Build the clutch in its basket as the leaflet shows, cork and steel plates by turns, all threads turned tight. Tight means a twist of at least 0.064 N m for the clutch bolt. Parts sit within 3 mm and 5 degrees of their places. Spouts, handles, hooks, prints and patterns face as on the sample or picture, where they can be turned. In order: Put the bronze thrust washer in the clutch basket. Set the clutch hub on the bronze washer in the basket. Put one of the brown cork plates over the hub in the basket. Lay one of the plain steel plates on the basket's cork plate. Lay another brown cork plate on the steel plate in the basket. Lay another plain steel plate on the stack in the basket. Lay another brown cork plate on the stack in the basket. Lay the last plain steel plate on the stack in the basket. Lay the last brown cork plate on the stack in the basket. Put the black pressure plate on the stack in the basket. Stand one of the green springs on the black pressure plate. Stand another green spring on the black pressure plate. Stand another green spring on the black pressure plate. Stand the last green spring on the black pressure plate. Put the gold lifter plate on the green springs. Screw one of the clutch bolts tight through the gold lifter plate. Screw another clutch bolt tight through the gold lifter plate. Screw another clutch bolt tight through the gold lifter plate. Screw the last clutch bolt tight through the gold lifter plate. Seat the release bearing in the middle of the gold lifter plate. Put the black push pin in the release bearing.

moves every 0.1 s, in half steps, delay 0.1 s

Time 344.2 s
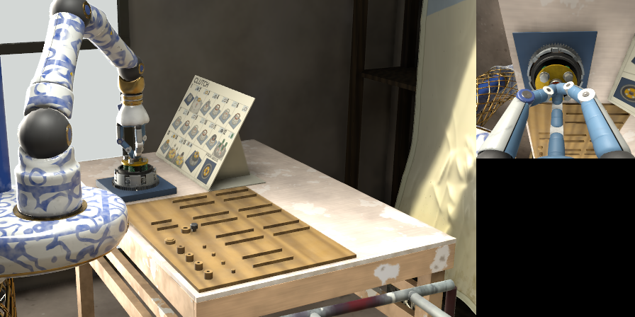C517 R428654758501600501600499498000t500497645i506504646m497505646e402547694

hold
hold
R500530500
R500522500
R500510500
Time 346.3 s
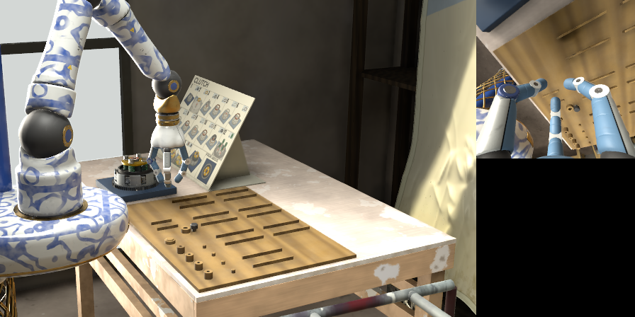C517 R459656704500600500586500450032t500476646i521512647m479512647e413532672

R554524407499524498500
R550522410498524499500
R548522417498524501500
R540524432500520500500
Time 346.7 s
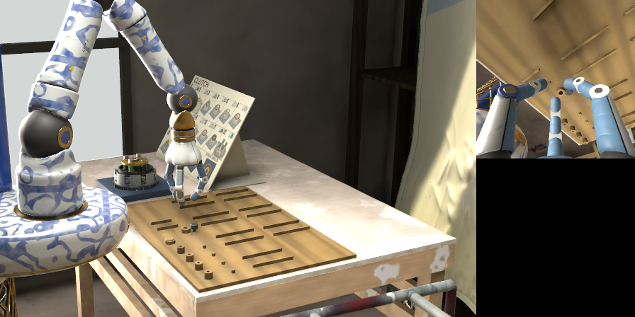C517 R470661684500600499576499435032t500476646i521512647m479512647e422532669

R529526450499514498500
R514528471
R507526488
R503516497
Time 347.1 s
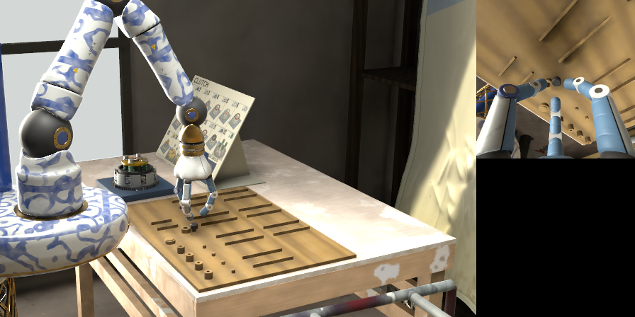C517 R475667675501600499570499429032t500476646i521512647m479512647e429535668

R500504500500500500500
hold
R500500500
hold
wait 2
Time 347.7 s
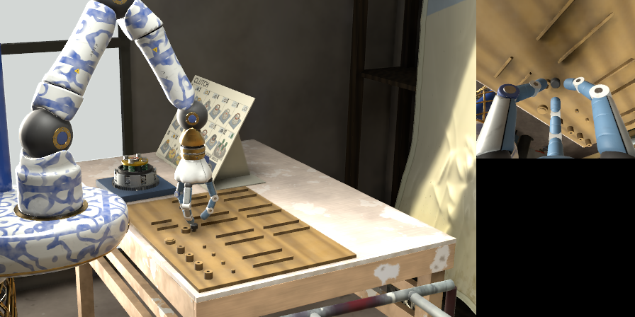C517 R475668675501600499570499429032t500476646i521512647m479512647e431536669

R500510500
R501520502
R502524501500502500500
R500522500
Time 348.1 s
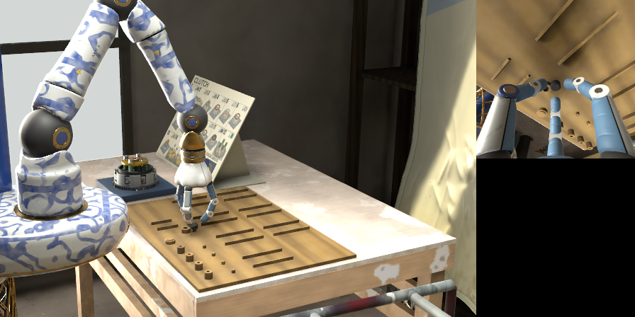C517 R475671675501600499570499429032t500476646i521512647m479512647e433537670

R499514498
hold
hold
Rt500502500i497498500m503499500
Rt500504500i495497500m505497500
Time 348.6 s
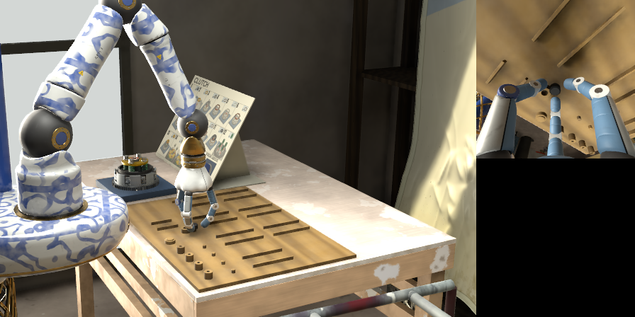C517 R475673675501600499570499428032t500476646i521512647m479512647e435539670

Rt500504500
Rt500504500i495497500m505497500
Rt500504500i495497500m505497500
Rt500504500i495497500m505497500
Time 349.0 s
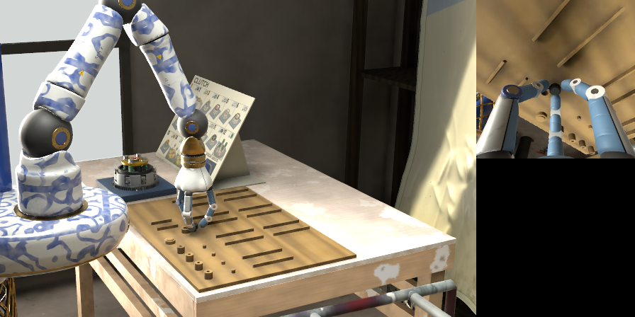C517 R475673675501600499570499428022t500480646i516509647m484509647e435539670

Rt500504501i495497500m505497500
Rt500501499i497498498m503498498
Rt500504498i493496496m507496496
Rt500506496i491495494m509495494
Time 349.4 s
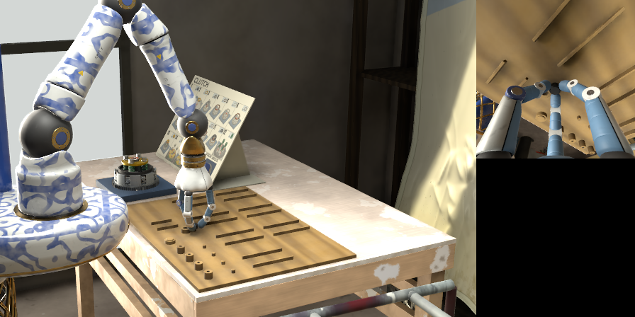C517 R475673675501600499570499428016t500483647i513507648m487507648e435539670

hold
Ri492496496m508496496
hold
hold
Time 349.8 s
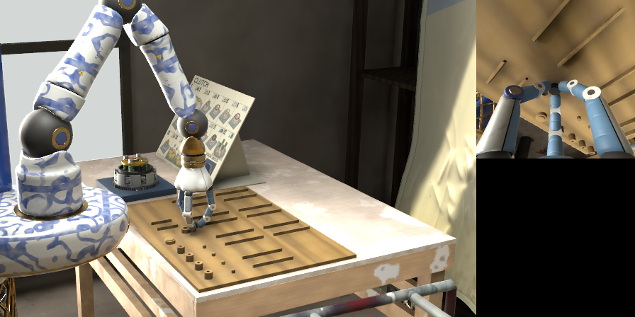C517 R475673675501600499570499428014t500483646i512507646m488507646e435539670

R500486500
R497472505
R489460518500498500500
R477454536501496502500
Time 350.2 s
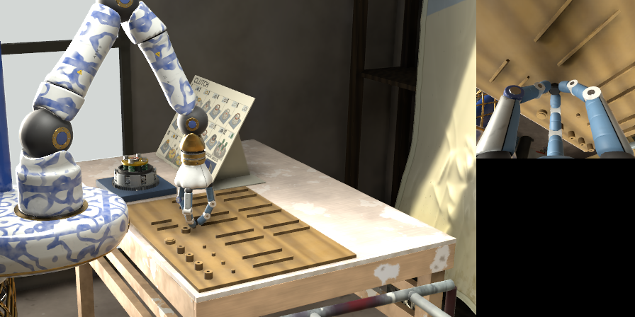C517 R475670675501600499570499428014t500483646i512507646m487507646e433537670

R465456563500494500500
R454464583500494500500
R448470593498494501500
R446472593498492501500
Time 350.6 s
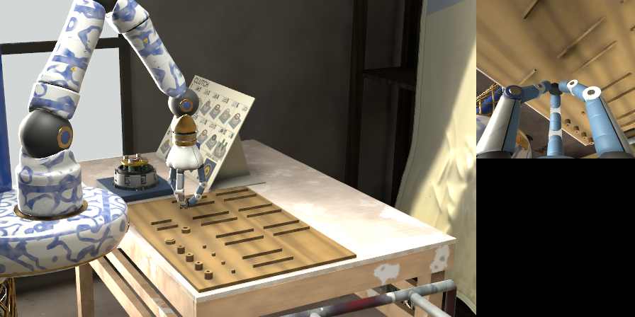C517 R468661688501600499572499431014t500483646i512507646m487507646e422533671

R446470593500492500500
R446470593502492501500
R446470593502492501500e460506520
R446470593501492502500
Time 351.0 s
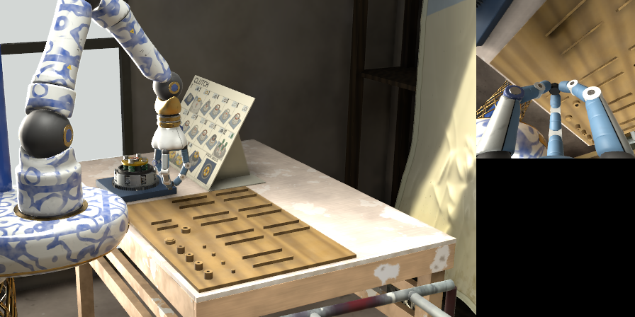C517 R457655707501600499576498435014t500483646i512507646m487507646e412533674

R446472593500492500500i493495496m507495496
R446474593500492500500
R447478595500492500500
R445484596502492501500
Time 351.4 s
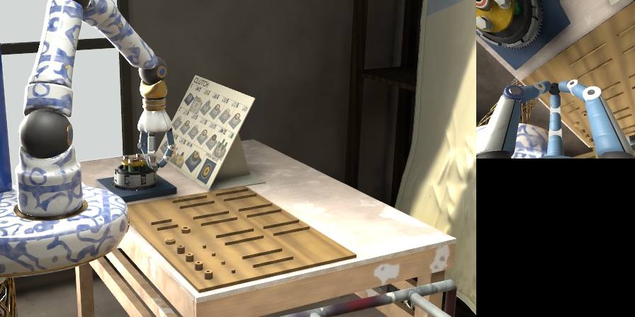C517 R446649728501600498580498440014t500483646i512507646m487507646e404535680

R445490596502494501500
R448494593502494499500
R454500583500492500500
R462506568
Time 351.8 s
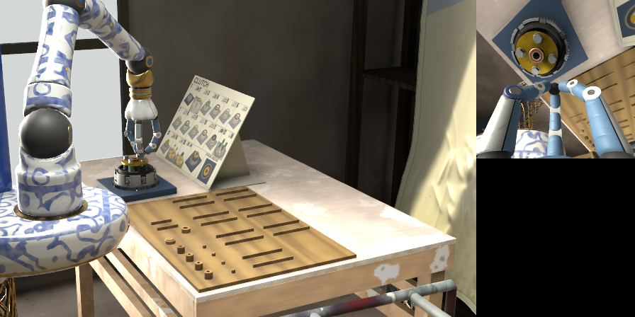C517 R434647748501600498583498444014t500483646i512507646m487507646e399541688

R477514542502496499500
R489520520
R497514505
hold
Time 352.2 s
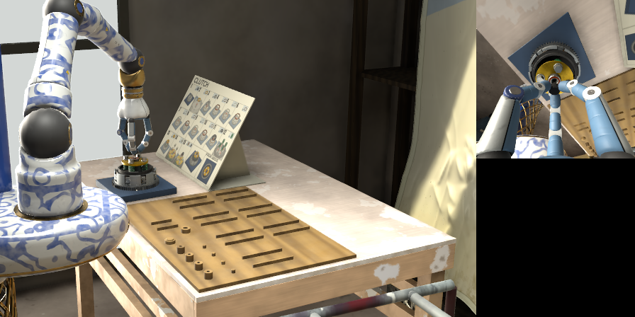C517 R429650758502600498584498447014t500483646i512507646m487507646e398547694

hold
hold
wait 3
R500500500
R502502499501500502500
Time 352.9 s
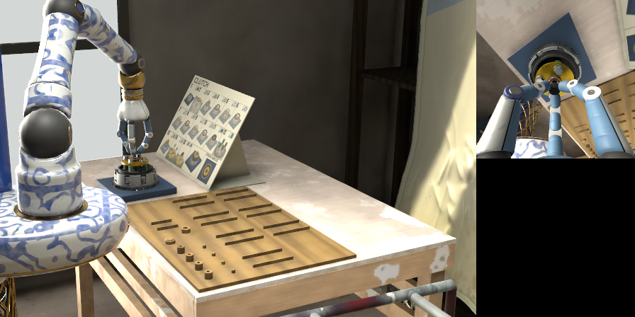C517 R429650758501600499584498447014t500483646i512507646m487507646e398547694

R502504499
R502508499
R500508500
R500508500
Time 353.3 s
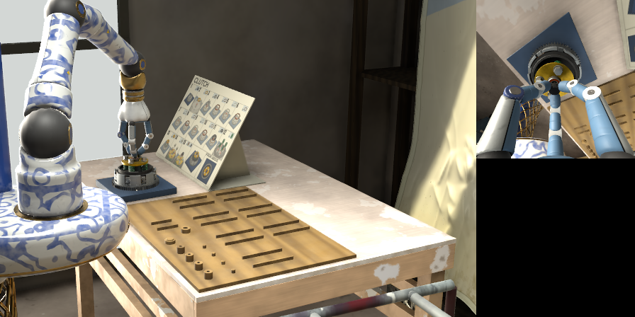C517 R429651758501600499585499447014t500483646i512507646m487507646e398548695

R500506500
R500504500
Rt500503498i497497498m504497498
Rt500499500i499500500m501500500
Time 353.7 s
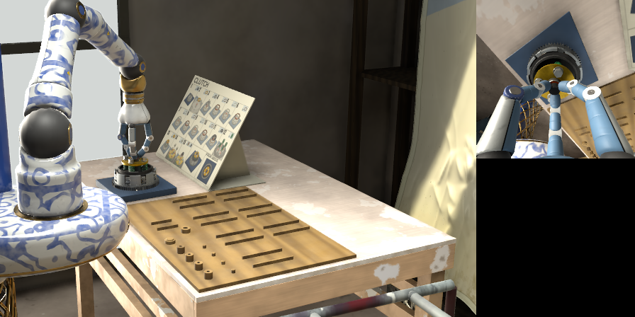C517 R429653758501600499584499447014t500483646i512507646m487507646e398548695

Ri501501500m499501500
Rt500499500i501501500m498501500
Rt500498500i502501500
Rm498501500
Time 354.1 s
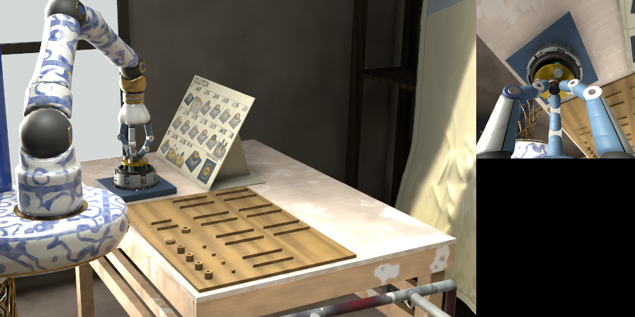C517 R429653758501600499584499446017t500481646i514508647m486508647e398548695

Rt500498500
Rt500498500
hold
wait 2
R500486500m499500500
